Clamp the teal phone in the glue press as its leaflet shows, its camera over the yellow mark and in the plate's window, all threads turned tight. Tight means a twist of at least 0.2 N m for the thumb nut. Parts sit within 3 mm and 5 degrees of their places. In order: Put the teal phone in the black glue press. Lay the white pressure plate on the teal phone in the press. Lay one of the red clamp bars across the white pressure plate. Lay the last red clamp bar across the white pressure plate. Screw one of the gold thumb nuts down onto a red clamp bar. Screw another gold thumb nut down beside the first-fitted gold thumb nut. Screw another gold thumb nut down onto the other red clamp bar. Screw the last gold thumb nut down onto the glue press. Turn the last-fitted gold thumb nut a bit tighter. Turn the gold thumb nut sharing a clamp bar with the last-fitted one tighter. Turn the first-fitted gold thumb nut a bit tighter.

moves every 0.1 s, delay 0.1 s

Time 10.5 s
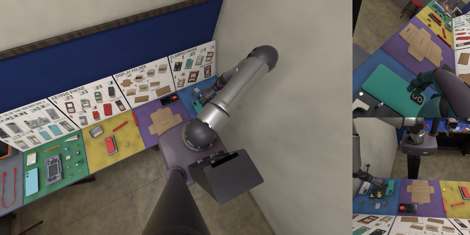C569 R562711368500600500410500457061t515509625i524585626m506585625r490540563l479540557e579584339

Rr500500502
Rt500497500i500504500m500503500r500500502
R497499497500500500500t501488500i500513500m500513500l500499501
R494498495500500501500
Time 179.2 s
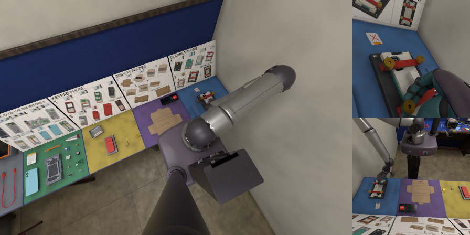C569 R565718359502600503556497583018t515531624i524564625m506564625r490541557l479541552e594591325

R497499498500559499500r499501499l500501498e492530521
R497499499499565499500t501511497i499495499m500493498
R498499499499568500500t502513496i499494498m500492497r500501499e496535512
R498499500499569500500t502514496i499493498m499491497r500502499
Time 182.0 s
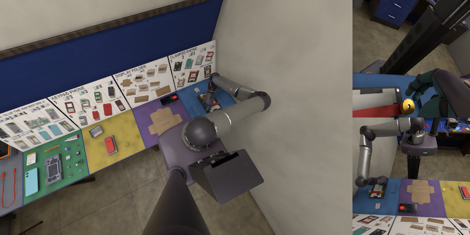C569 R565718359500600496502496400039t515520624i524573625m506574625r490541561l478540556e596624323

R499499498500424500500r500500503e487473524
R498499498500424500500
R498499497500425499500r500499501l500500501e493468514
R498499497500425500500r500499501
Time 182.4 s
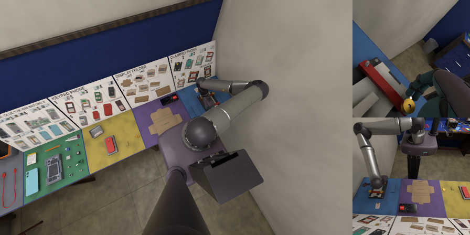C569 R565719359502600498579497439039t515520624i523573625m507574625r490541565l479539559e593614331

R498498496500425500500r500499501e497465502
R499498495500425500500r500500501e499462497
R499499495500425500500e503463490
R501499496500426500500e505463484
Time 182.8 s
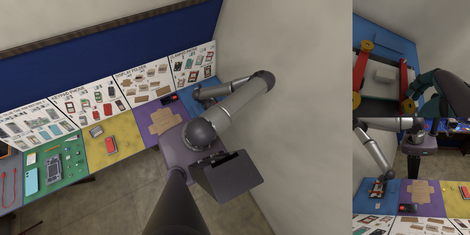C569 R565718359504600500597497522039t515520624i523573625m507574625r490540566l479539560e592601331

R501499498500433500500t500511500i500489500m500488500e509468478
R501499499501445500500
R501500500501463501500t500511500i500488500m500488500
R501500500501480501500t500503500i500499500m500499499
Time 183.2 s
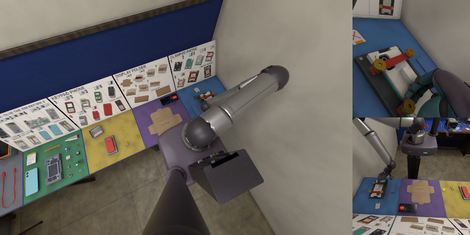C569 R565718359503600502556496583021t515529624i524565626m507564626r490540566l479539560e595591324

Rt501502499i500498499m500498498r500500499l500500499
Rt501509497i499495498m499496497r500500497l500500497
Rt501513495i499492497m499492497l501500497
Rr500500497
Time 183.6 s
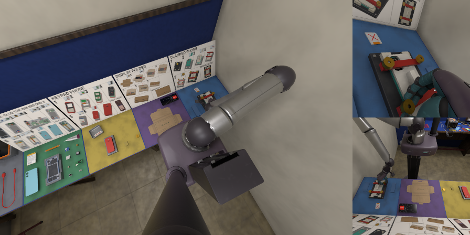C569 R565718359502600503546497589018t515531624i524565625m506563625r490540564l478539558e595590323

Rt501514496i499490498m500492498r500500497l501501498
Rl501501498
R499499500i498491498r500500497l500500498
Rt502515496l500500498
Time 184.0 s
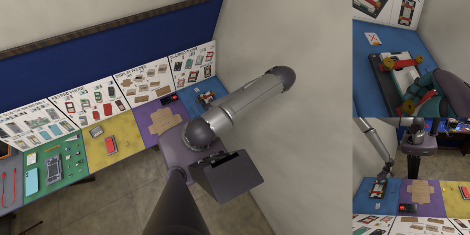C569 R565718359502600503547496588017t515530624i524563626m506562625r490540560l479540554e595591323

Rr500501497l500500498
hold
Rr500501498l500501498
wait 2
R498499499500510500500r499501499l500501499
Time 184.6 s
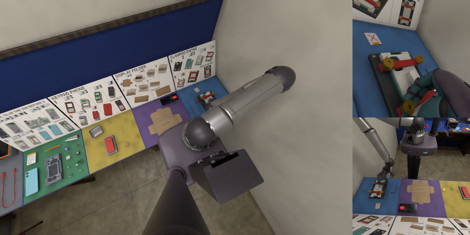C569 R565718359502600503547496588017t515530624i523563626m506562625r491541557l479541551e595590323

R498499498499523500500
R497499498499540500500e492518518
R497499498499554499500
R496500499500564499500e493535519
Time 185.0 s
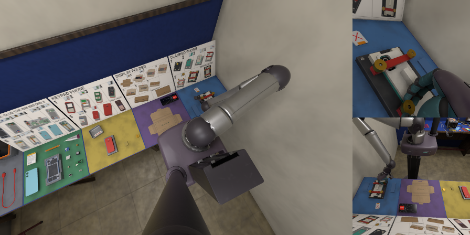C569 R565718359502600502576497565017t514530624i523563626m506562625r490542556l478542551e593595328

R496499499499568499500e495536515
R497499500499569500500e498538508
R498499500499569500500
R498500501500569500500
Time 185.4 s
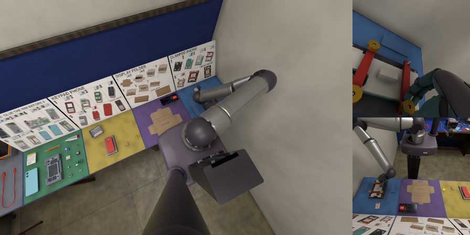C569 R565718359504600499600496492017t513531624i523563626m506563626r490542556l478542551e592607331

R498499501500569500500e503532496
R499499501500569500500
R499499501500569500500e508531486
R500499501500569500500
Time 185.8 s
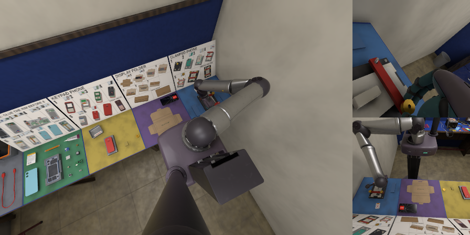C569 R565718359503600497564496423017t514531624i524564626m506563626r490542556l478542551e593617329

R500499501500569500500e512526477
R500499500500569500500
R500499500500569500500e517523463
R501499500500569500500
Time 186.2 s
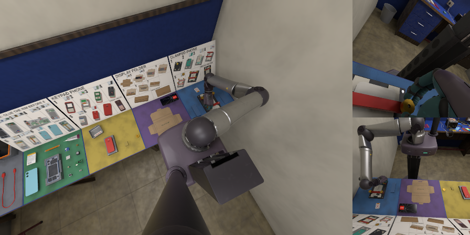C569 R565718359500600496489496401017t515531624i524564626m506562626r490542556l478542551e598625321

R501499500500569501500
R500499499501569501500
R500499499501567500500e518515438
R500499499501557500500
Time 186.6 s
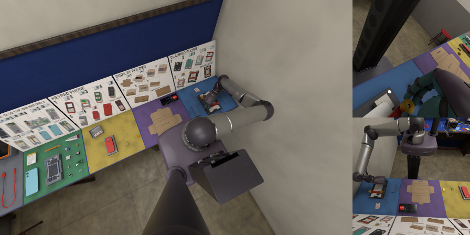C569 R565718359498600498421497439017t515531624i524564626m506562625r490542556l478542551e604631303

R499499499500543500500t501510497i499492498m500495498r500501500
R499499499500515500500t501504499i500497499m500498499
R499499500500488500500t500499500i500502500m500501500r500499500
R499499501500460500500t500498500i500504500m500504500r500499500
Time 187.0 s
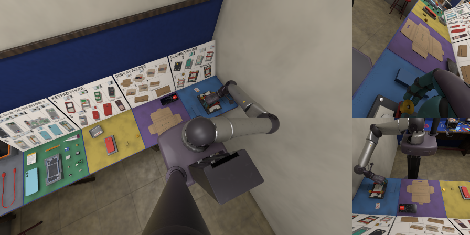C569 R565718360497600498407497464019t515529624i524564626m506562625r490542556l478542551e606632295

R499499501500442501500t500496500i500506500m500506500e486491555
R499499501500431500500t500490500i500509500m500511500r500500503l500498504
R498500500499427500500t500492500i500507500r500499504l500499503
R498499499499426499500i500503500m500505500r500499507l501498506e479482552
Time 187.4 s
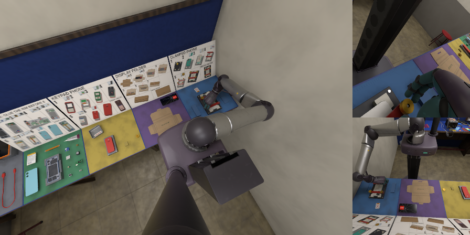C569 R565718359498600497454497411037t515521624i524574626m506573625r490541559l478540554e601628313

R498499499499426500500l501499504
R499499499500426500500r500500504l500500503
R499499498500426500500r500500502l500500502e485476529
R498499498500426499500r500500502
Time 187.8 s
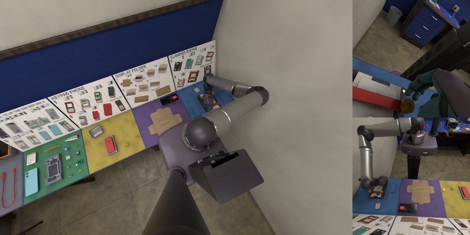C569 R565718359501600497537497407039t515520624i524574626m506574626r490541565l478539558e595621326

R497499497500426499500
R498499497500426500500l501500501e492468514
R498499496499427500500
R498499496499427500500e498465502
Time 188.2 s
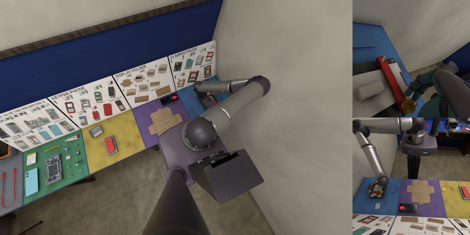C569 R565718359503600498595497468039t515520624i524574626m506574626r490541566l479539559e592610331

R498499496500427500500e501464496
R499499496500427500500e505464489
R501499497501430500500t500506501i500493500m500494500e506463485
R501499498501440500500t500512501i500487500m500488500e508469482
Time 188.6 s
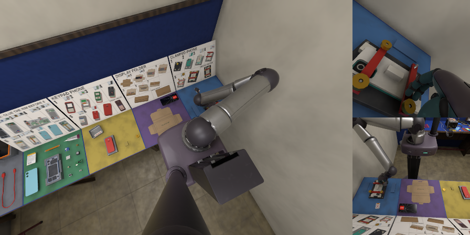C569 R565718359504600501586496550037t515521624i524572626m506573626r490541566l479539559e593598329

R501499499501454501500t500512500i500486500m500487500
R501499500501472501500t500506499i499493499m500494499
Rm500498499
Rt500509498i499495498m500496498r500500499l500500499
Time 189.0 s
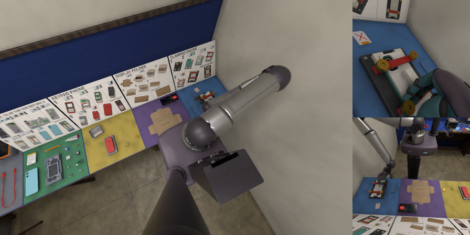C569 R565718359502600503558497582019t515529625i524563626m506564626r490541566l479539559e594592325

Rt501515495i499491497m500493497r500500497l500500497
R500500499500500500500t501519494i498489497m500491496
Ri498490497r500500497l501500497
R500499499500506500500r500500497
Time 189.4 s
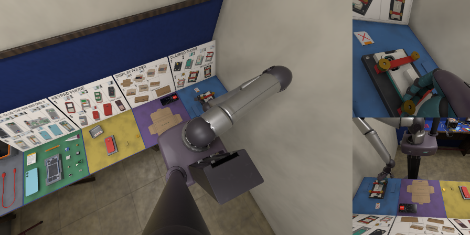C569 R565719359502600503558497582017t516531624i524562626m506563625r490540562l479539556e595592325

R499499498500517500500l501501498
R498499498500534499500r500500497l500500498e495518513
R497499498499551499500
R497499498499564500500r500501497l500500498e494532516
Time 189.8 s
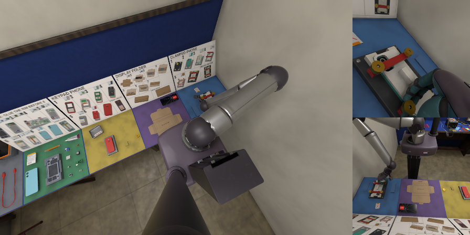C569 R565718359503600502580496559017t514531624i524561626m506564625r490540559l479539554e593597328

R497499499499570500500e496537512
R498499499499572500500
R498499499499572500500r500501498l500501499e500539502
R498499499500572500500
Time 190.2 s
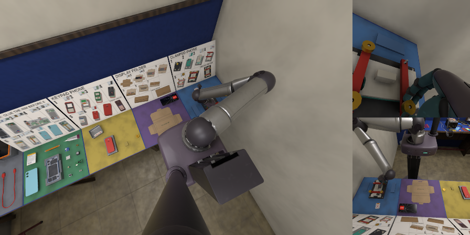C569 R565718359503600499596496471017t514531624i524562626m507564625r490542557l479540552e592609331

R499499500500572500500
R499499500500573500500t502516495m499490496r499501499l500501499e507533487
R499499500500573500500
R499499500500573500500
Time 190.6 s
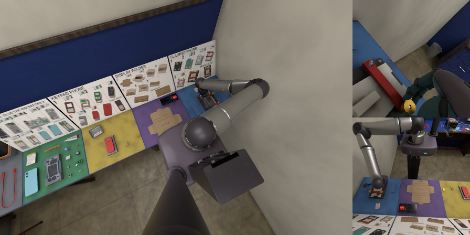C569 R565718359502600497551496414017t515531624i524562626m506564625r490543556l478541551e594620328

R499499500500572500500e514526471
R499499500500572500500
R499499500500573501500
R499499500501573501500
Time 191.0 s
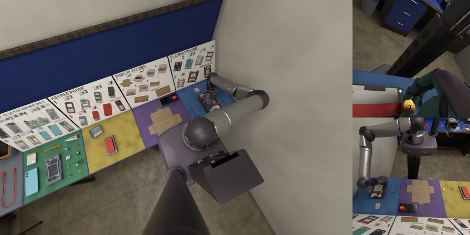C569 R565718359500600495470496405017t516531624i524562626m506563625r490543556l478542551e599628317

R500499500501573500500e520518439
R499499500501567500500
R499499500501556500500
R499499500501539500500
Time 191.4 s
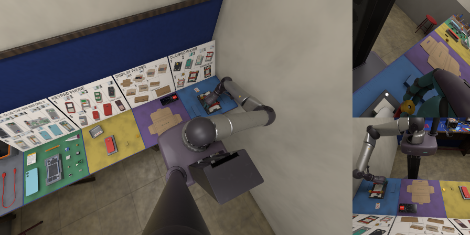C569 R565719359497600497412496453017t516530624i524561626m506563625r490543556l478542551e605633298

R499499501501521500500t499518495m500493498
R499499501501509500500
hold
hold
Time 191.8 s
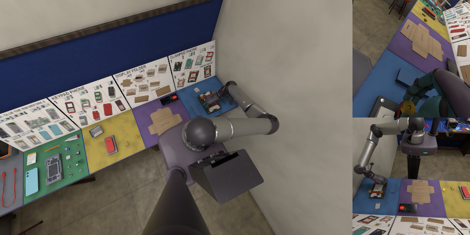C569 R565718359496600498405496470017t515530625i524561626m506563626r490543556l478542551e606633292

hold
Rt500509497i499495498m500496498
Rt501500500i500499500m500499500
Rt500498500i500502500m500502500
R499500501501499499500t500497500i500504500m500505500
R499497501t499492499i500512499m500510499r500499502l500499501
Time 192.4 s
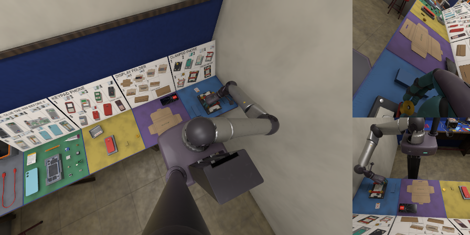C569 R565718359496600499405496471021t516527625i524563626m506564626r490543556l478542551e606633292

R497493500t499492499i499511499m500507499r501497503l501497503
R491488498t500495500i499506500m500504500r500498506l501498505
R483483495500499500500i500502500m500502500r500499504
R469482491500497500500r500500503l500500502e502494498
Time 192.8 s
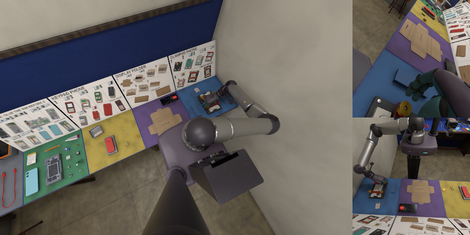C569 R564716359497600499405497470038t515520624i524573625m506573625r490540561l479539555e607632292

R457483486500494500500r500500502l500500502e501495501
R444487481500492500500r500500502e499499506
R437491477500490500500i500499500r500500502e498500511
R433495474500488500500r500500502l501500502e496502518
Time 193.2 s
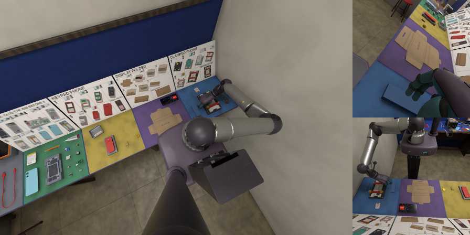C569 R549711355497600499407497463039t515520625i524574625m506574625r490540563l478539557e607630293

R432496473500488500500r500500502e494504523
R432497473500488500500r500500502l500500502e491506529
R432497473500488501500l500500501e488508534
R431497473500488501500e484510539
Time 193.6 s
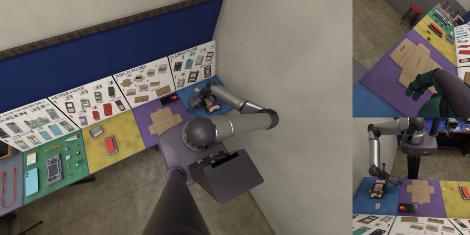C569 R527709346498600498413497451039t515520625i524573625m506574625r490540566l479539559e604632303

R432497473500488501500e480510544
R432497472500487500500e475513548
R432498472500487500500e469515551
R432499471500487501500e462517553
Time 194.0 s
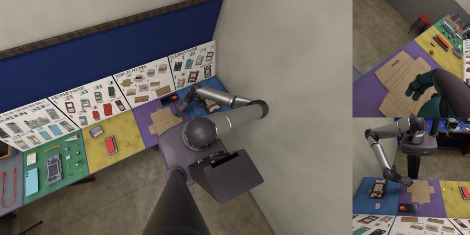C569 R504709337498600498421497438039t515520625i524573625m506574625r490540566l479539560e596636319

R433500470500487501500e456517553
R434502469500486501500e448518553
R435503468500485500500e440511556
R435504467500485500500e430501559
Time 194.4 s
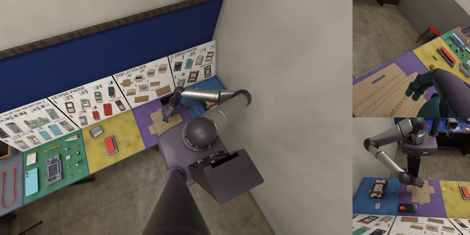C569 R481709327498600497432497426038t515520625i524573625m506574625r490540566l479539560e580641337

R435504467500485501500e421490559
R435504467500485501500e416493550
R435504467500485501500e414502537
R434504467500485501500e414512524
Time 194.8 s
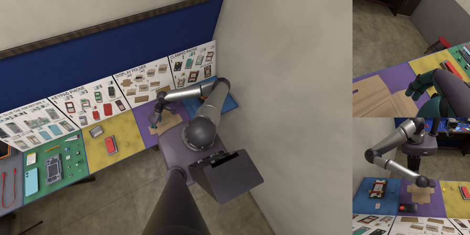C569 R456711315499600497449497414039t515520625i524573625m506574625r490540566l479539560e553639355

R435505467500485501500e414515514
R438506469500486501500e417514506
R442508471500487501500e423513499
R451509477500489501500e436511494
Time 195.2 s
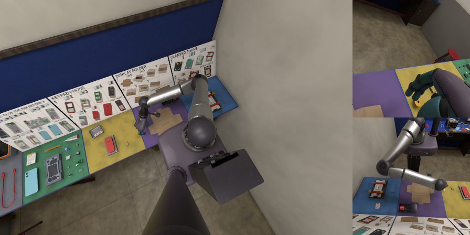C569 R437712306500600496462497408039t515520625i524573625m506574625r490540566l479539560e524644359

R461511482500492501500e450510492
R474510489e468507493
R485508494e482506495
R494504498
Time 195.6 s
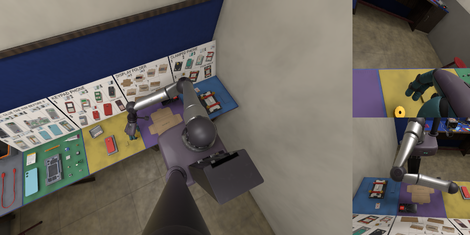C569 R425716300500600496471496404039t515520625i524573625m506574625r490540566l479539560e511646357

hold
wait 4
R502500499
R503500499
hold
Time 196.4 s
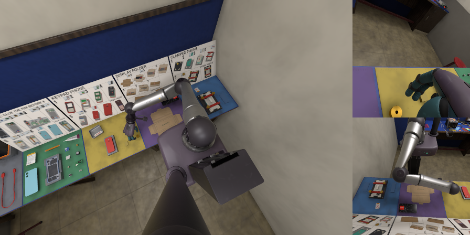C569 R423717300499600496470496405039t515520625i524573625m506574625r490540566l479539560e510647356

hold
hold
R501502500
R501505500e496495501
R501510500500501500500e495495501
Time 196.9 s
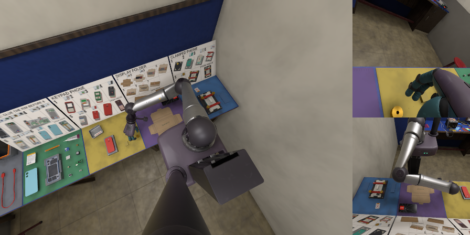C569 R424718300499600496470496405039t515520625i524573625m506574625r490540566l479539560e510647356

R501514500e495495501
R501518500501502500500
R501519501
R501518500e497505497
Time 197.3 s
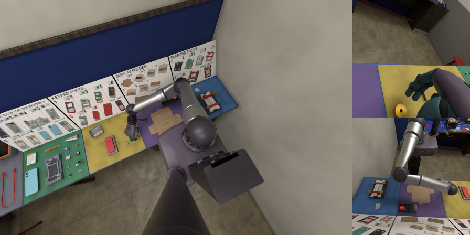C569 R424723300499600497469497405039t515520625i524573625m506574625r490540566l479539560e509646356

R501515500t500507499i500495500m500495500e496502498
R501511499t500513499i500489500m500489500e496500499
R501507499t500512500i500489500m500489500
Rt499500500i499500500m500499500
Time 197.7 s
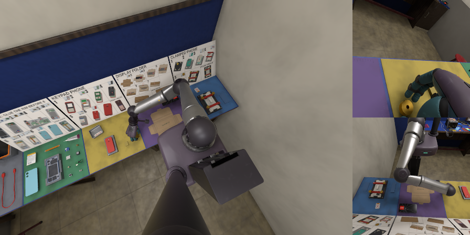C569 R424728300499600497469497405022t515529624i524565625m506566625r490540566l479539560e508647356

Rt500504499i499499499m500499499r500500499l500500499
Rt501511496i499496498m500496498r500500497l501500497
Rt502515495i499493498m500493497
Rt501513496i499493498r500500497l501501497
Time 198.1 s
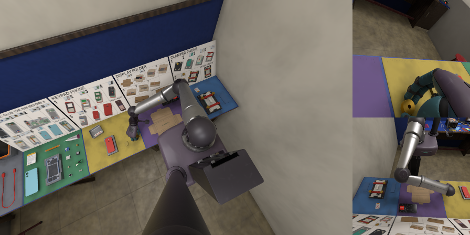C569 R424729300499600497469497405018t515531623i524564625m506565625r490540564l479539558e508647356

Rt501513496i499492498m499492497r500500497l501500497
Rr500500497l500500498
Rm500493498r500500497l500500498
R502497500r500500497l500500498
